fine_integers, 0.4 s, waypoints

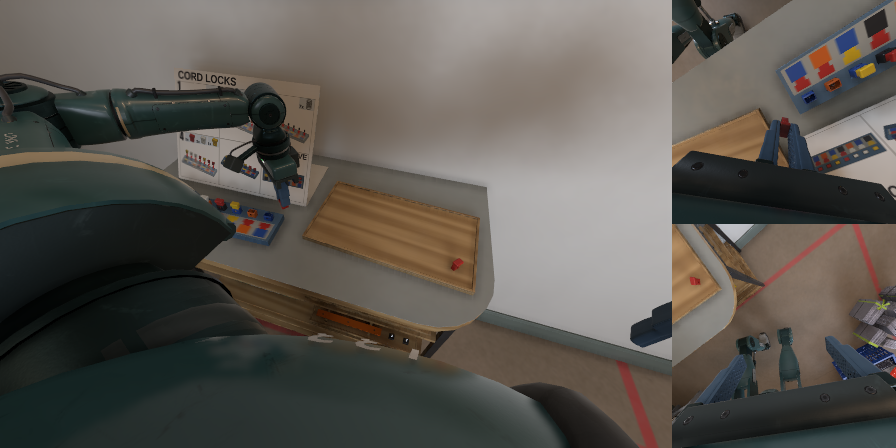R 343 -176 1032, 0 0 -100, 0 -100 0, 110. L 358 428 873, 0 -1 -100, 34 94 -1, 13. Base. Head 40 48. Camera 90 50 1281, 52 43 -74, 64 -77 0
34316,-17642,103187,-31412,0,-1,11000,35806,42825,87330,-5405,-30924,182,1288,0,0,0,6905,8374

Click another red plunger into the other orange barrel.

34326,-17643,103183,-31415,1,-1,11000,32963,49167,87342,-13979,-28135,93,0,0,-1,0,6903,8374
